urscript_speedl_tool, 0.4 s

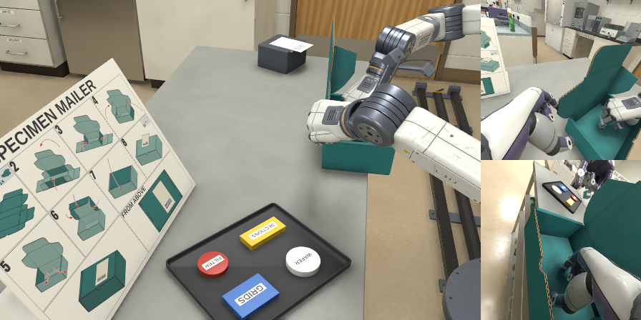R 289 577 941, -1 100 0, -74 -1 -67, 22, tips 15 21 124, 15 72 125, 6 43 74, -10 40 66, -21 39 59. L 191 455 768, 34 71 62, 87 1 -49, 33, tips 15 -14 124, 15 -80 125, 7 -44 74, -10 -40 66, -22 -40 59. Base. Camera 1374, 0 57 82, 100 0 0

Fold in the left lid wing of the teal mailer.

speedl(in_tool([0.000, 0.000, 0.000, 0.00, 0.00, 0.00]), a=5) # right
rq_move(171) # right
set_thumb([0.001, -0.003, 0.000]) # right
set_index([-0.002, 0.005, -0.002]) # right
set_middle([0.000, 0.000, 0.000]) # right
set_ring([0.000, 0.000, 0.000]) # right
set_little([0.000, 0.000, 0.000]) # right
speedl(in_tool([0.061, 0.077, 0.067, 0.52, -0.03, -0.36]), a=5) # left
rq_move(168) # left
set_thumb([0.000, 0.000, 0.000]) # left
set_index([0.000, 0.000, 0.000]) # left
set_middle([0.000, 0.000, 0.000]) # left
set_ring([0.000, 0.000, 0.000]) # left
set_little([0.000, 0.000, 0.000]) # left
set_base([0.000, 0.000, 0.000])
